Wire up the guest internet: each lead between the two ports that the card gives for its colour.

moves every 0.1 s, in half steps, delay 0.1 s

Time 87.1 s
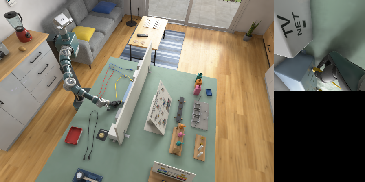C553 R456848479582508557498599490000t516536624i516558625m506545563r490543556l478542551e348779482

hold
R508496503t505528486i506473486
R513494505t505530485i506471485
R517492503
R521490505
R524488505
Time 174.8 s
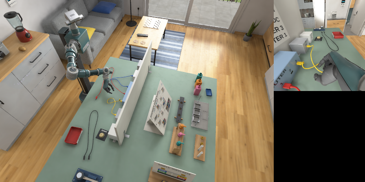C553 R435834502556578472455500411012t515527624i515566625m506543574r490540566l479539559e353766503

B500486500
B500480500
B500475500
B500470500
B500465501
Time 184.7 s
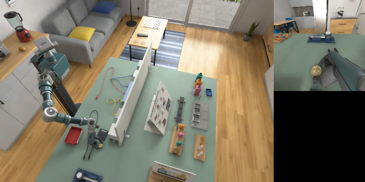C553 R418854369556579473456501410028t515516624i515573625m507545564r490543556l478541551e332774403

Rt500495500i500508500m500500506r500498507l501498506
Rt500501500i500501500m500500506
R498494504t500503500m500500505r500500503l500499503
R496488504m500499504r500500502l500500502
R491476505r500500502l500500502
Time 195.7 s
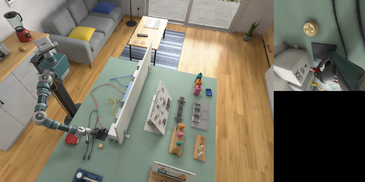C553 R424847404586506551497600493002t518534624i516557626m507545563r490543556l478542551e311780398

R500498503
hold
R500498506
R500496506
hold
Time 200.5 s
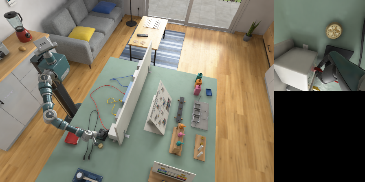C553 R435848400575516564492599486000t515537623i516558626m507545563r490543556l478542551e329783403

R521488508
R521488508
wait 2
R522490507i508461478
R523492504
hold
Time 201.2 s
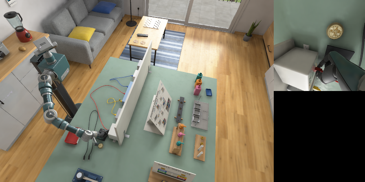C553 R436847400575515565492599486000t513538622i516559626m507545563r490543556l478542551e330784404

hold
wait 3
R517494506
R511494506
R507496505
R504496504
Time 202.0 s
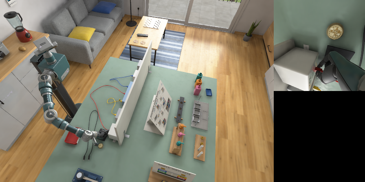C553 R436848400575515565492599486000t513538622i516559626m507545563r490543556l478542551e330784403

R500498506
R498498504
R498498504t505531485
hold
hold
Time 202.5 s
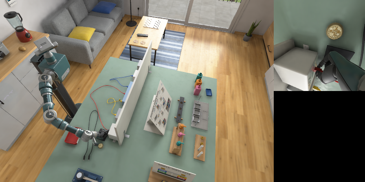C553 R435848400575514564493599486000t514537623i516558626m507545563r490543556l478542551e329784403

Rt502517494i504479492
Rt500500499i500499500
Rt500499500i499501500
Rt498499499i496501499
Rt499499500i499501499
Rt500498500i499502499
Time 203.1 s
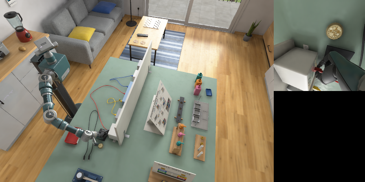C553 R435848400575514564493599486003t514535623i517561627m507545563r490543556l478542551e328784403

Rt500491501i498509499m500499504r500498503l500499503
Rt501484501i499514499r500499503
Rt501481501i499516499m500499508r500498506l501498506
R496500501t501481501i500519500l500499503
Rt500489501i500519500m500500506l500500503
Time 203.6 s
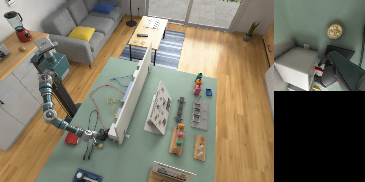C553 R436847400575514564494599486021t515520624i515571625m507544568r490542560l478540554e328783403

Ri500518499r500500502l500500502
Rt500499500i500516498r500500502
Ri501515498r500500502
Ri501515498r500500502l501500501
Ri501515498
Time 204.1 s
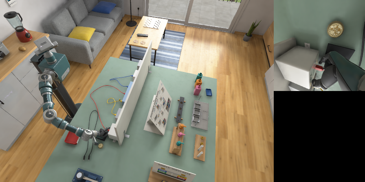C553 R436846401575514564493599486038t515510624i515581625m507543574r490541565l479540559e329783403

Ri501516498
Rr500499501l500499501
Ri501516498
Ri501517498
R489514494
R485512490i501517497
R478510485i501517497
R468506478
R460498474499500501500i500517497
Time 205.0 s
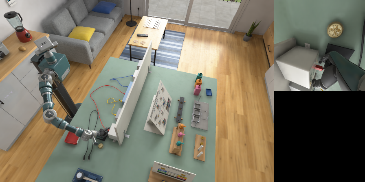C553 R435845400575514564494599486039t515510624i516583625m507543574r490540566l478539560e328783403

R451488474496500501500
R451480477489502502500
R454478477477504505500
R465480477466506507500i499505500
R474484478456508511500i499491502
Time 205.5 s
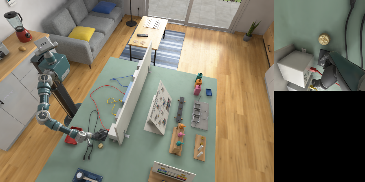C553 R425842393576520562492597478046t515509624i516598623m507543574r490540566l478539560e317778399

R481488479450508511500i499486503
R482492478449508512500i500487502
R481494477447508514500
R481494477447510514500
R482494478447510516500
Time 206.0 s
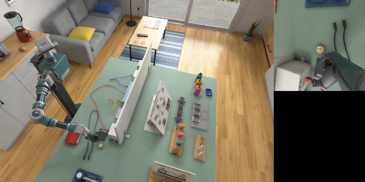C553 R420841386576550542480579442040t515509624i515585626m507543574r490540566l478539560e311769397

R482494478447510516500
R484494477448510518500
R484496477448510518500
R485498478450510519500
R485498478450510519500
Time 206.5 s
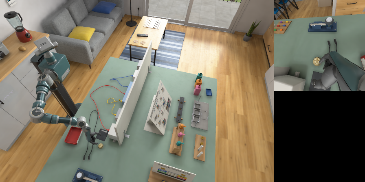C553 R415841378568573504464538414039t515509624i515584626m507543574r490540566l478539560e316767398

R488500478453510519500e548502510
R494506481460508518500e549500512
R503516483471506513500
R512526486484504506500
R516532488491502503500
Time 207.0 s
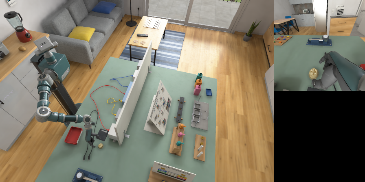C553 R414843371557579475456503410039t515509624i515584626m507543574r490540566l478539560e325767400

R516532491
R512532495
R507528499
R503522500
R501516501
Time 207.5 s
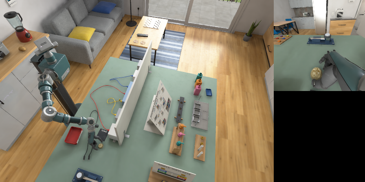C553 R417852369555578472455500411039t515509624i515584626m507543574r490540566l478539560e332772402

hold
R500502503
hold
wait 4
R496496501
hold
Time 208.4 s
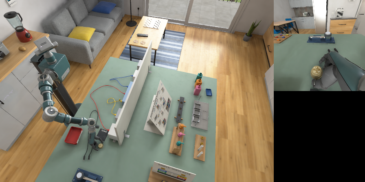C553 R418854369555578472455500411039t515509624i515584626m507543574r490540566l478539560e333773403

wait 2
Rt500502500i500498500
Rt500504500i500496500
hold
Rt500504500i500496500
Rt500504500i500495500
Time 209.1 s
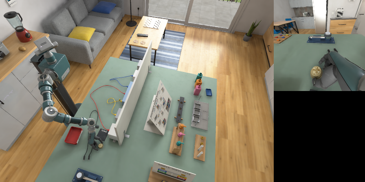C553 R417853368555578472455500411033t515513624i515580626m507543574r490540566l478539560e332772403

Ri500495500
Rt500504500i500494500
Rt500504500i500494500
Rt500504500i500494500
Rt500504500i500494500
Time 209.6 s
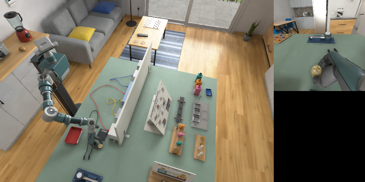C553 R417853368555578472455500411024t515518624i515572626m507543574r490540566l478539560e332772403

Rt500504500i500498500
Rt500504499i500494498
Rt501510498i501488497m500500498r500500497l501501498
Rm500500497
Ri501491498m500500497r500500497l501501497
R497494503m500500497r500500497
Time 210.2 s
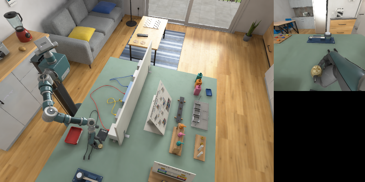C553 R417853368555578472455500411019t515521624i515567625m507544571r490540563l479540557e332772403

R497486506m500500497r500500497l500500498
R497478514m500500497r500500497l500500498
R498472527
R498478545t500509498m500500497r500501497l500501498
R498486559
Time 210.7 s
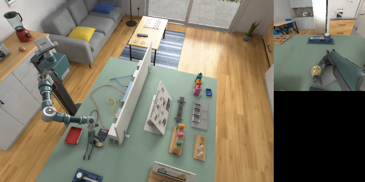C553 R417849372555578472455500411019t515521624i515567625m507544567r490540560l479540555e331771402

R499494569m500500497r500501498l500501498
R499496572
R497504565m500501498r500501498l500501498
R496512555e519506509
R497518538e519508509
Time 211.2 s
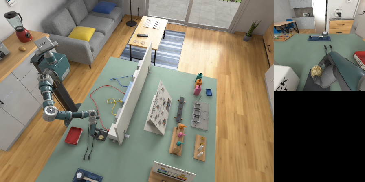C553 R416849389555578472455500411020t515521624i515567625m507544563r490541556l478542551e334771403

R498520524r499502499e515508508
R498516510
R498510504
Rt500510498i501490498
Rt500512498i502488498
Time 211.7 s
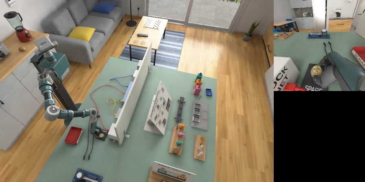C553 R416852392556578472455499411020t515521624i515567625m507545563r490543556l478542551e336772404

Rt500515498i502486497
Rt500517497i502485496
Rt500513498i501488497
Rt500504499i500496499
Rt500499500i500501500
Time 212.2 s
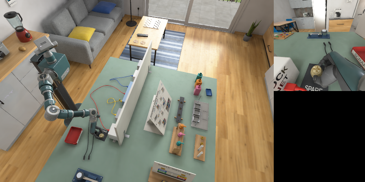C553 R416852392556578472455499411020t516521624i515567625m507545563r490543556l478542551e337772404

Rt500498500
Rt500498500i500502500
Rt500497499i500503500
Rt500494499i500509500m500500502r500499501l500499501
Rt499491500i499513500m500499506r500499502l500500503
Rt499492500i499513500m500498507r500498506l501498505
Rt499498501i499505500m499499507r500499504l501499503
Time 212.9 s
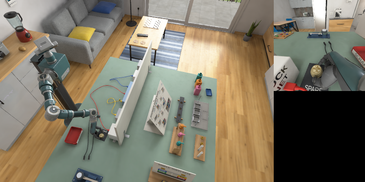C553 R416853392555578472455499411031t516514624i516576625m507544566r490542557l478541552e337773405

R497496503t500503500i500499500m499500505r500497504l501498505
R497490503r500499505
R494482503t500503500m500501502
R490466501500504500500m500500501r500501503
R483454497500508500500l500500501
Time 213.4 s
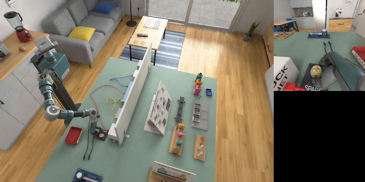C553 R416851392555578472455500411032t515514624i515580625m506544574r490540565l479539559e335771404

R471444489500518500500
R460442480500526500500
R463448480500526500500
R474464486500518500500
R486482494500510500500
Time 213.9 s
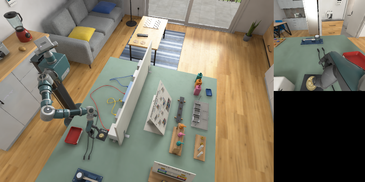C553 R409839388550579464442500419032t515515624i515580625m506543574r490540566l478539560e330767402

hold
hold
hold
Rt500499500i500501500
Rt500494501i500507501
Rt500484501i500517501
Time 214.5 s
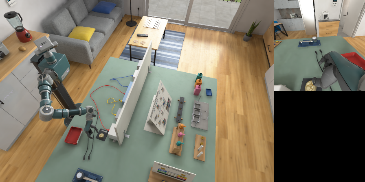C553 R407837387549579462438500421034t515513624i515582625m506543574r490540566l478539560e329766401

Rt500478499i500522499
Rt500480498i500518498
hold
hold
hold
hold
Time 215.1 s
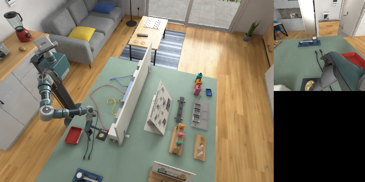C553 R407837387549579462439500421071t515488623i515604624m506543574r490540566l478539560e329766401

R494498503500506500500t500505501i500494501
R490496504501514501500t500511501i500489501
R481496506503526503500t500513501i500488501
R476496506504536504500t500511499i500493499
R469496507504546504500t500511493i500492490
R466496507504552504500t500513485i500490485
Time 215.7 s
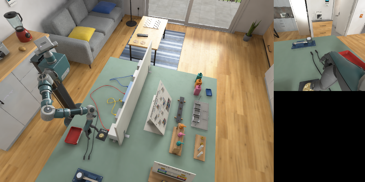C553 R403837387539580455424500435048t515503624i515590625m506543574r490540566l478539560e334767403

R463496507506554503500t501511484i501490483e528504512
R463496507507554502500t501509489i501490491e526494511
R463494507507556502500t501511495i501490496e528486512
R464494506507556502500t501510498i502490499e524484511
R463492504507554502500t501510499i501495499
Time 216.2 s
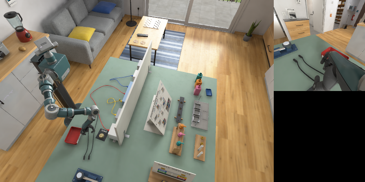C553 R394836388515583447404500473024t516519607i516573608m506543574r490540566l478539560e339767405

R463496504507552502500i501495500
R465496503508550500500t500497500i500499500
R469496502507544499500t500497499i501494498m500500498r500500499l501500498
R477496502504532499500t500499500i500498500m500500501r500500501l501500500
R484498504503520500500t500503500m500500501
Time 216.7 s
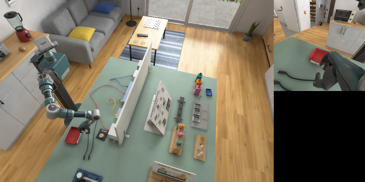C553 R384835388490587452402500520014t517525606i518565606m506543573r490540565l479539559e339767405

Rt500504500r500500501l500500501
Ri500497499m500500499r500500499l500500499
Rt500501500i500500501m500501500r500500499l500501500e517472509
Rt500502499i500497499l500500499e517472509
Rt500500501i500501500m500500501l500500501
Ri500501500
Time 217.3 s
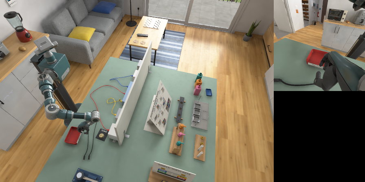C553 R383835389487587453403500526008t517530606i518563607m506544574r490540566l479539559e339767405

Rt500499501r500500501
B498496503
B496489508
B493479514
B490470519
B487462524
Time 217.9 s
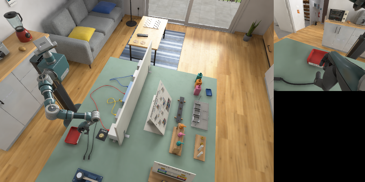C553 R383835387489587453403500523009t517529607i518565608m506543574r490540566l478539560e338767400

B485457528
B484453531
B484450533
B484449534
B484450533
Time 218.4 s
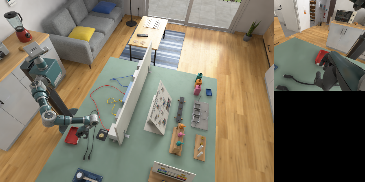C553 R383835377493587452401500514009t517529607i518565608m506543574r490540566l478539560e338767388

B484453531
B486457528
B488462525
B490469521
B492477516
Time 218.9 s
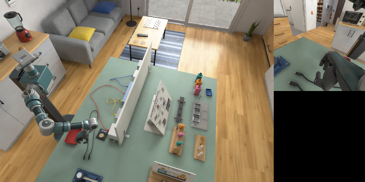C553 R386835365498587452400500503009t517529607i518565608m506543574r490540566l478539560e340767371

B495486510
hold
hold
hold
hold
